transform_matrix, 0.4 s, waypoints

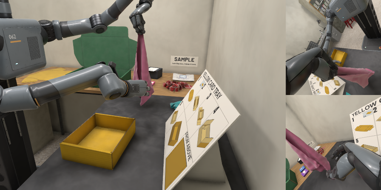R 641 1 169, -27 88 -40, 96 29 -2, 41, tips 17 18 124, 26 74 125, 6 75 125, -15 75 121. L 625 183 395, 22 -14 -97, 55 83 0, 0, tips 16 -36 122, 23 -46 123, 6 -49 124, -13 -48 121. Base. Camera 803 -809 444, -15 92 -35, 99 16 1
right matrix: -0.102 0.956 -0.275 0.641 0.386 0.293 0.875 0.001 0.917 -0.017 -0.398 0.169; gripper: 0.041; thumb: 0.017 0.018 0.124; index: 0.026 0.074 0.125; middle: 0.006 0.075 0.125; ring: -0.015 0.075 0.121
left matrix: -0.805 0.553 0.216 0.625 0.533 0.833 -0.145 0.183 -0.260 -0.002 -0.966 0.395; gripper: 0.000; thumb: 0.016 -0.036 0.122; index: 0.023 -0.046 0.123; middle: 0.006 -0.049 0.124; ring: -0.013 -0.048 0.121
base: 0.000 0.000 0.000

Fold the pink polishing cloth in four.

right matrix: -0.130 0.920 -0.371 0.649 0.343 0.393 0.853 0.036 0.930 -0.016 -0.366 0.159; gripper: 0.033; thumb: 0.017 0.022 0.123; index: 0.026 0.071 0.125; middle: 0.006 0.072 0.125; ring: -0.015 0.072 0.121
left thumb: 0.018 -0.045 0.120; index: 0.023 -0.041 0.121; middle: 0.006 -0.047 0.123; ring: -0.013 -0.049 0.121
